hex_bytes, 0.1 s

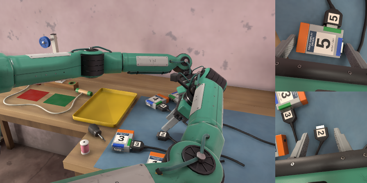R 108 477 690, -54 82 19, 33 -1 94, 57. L 255 525 849, 35 83 -44, -79 0 -62, 110. Camera 544, 0 46 89, 100 0 0

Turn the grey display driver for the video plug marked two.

8008008008008008007BD82C8007B7800800800000
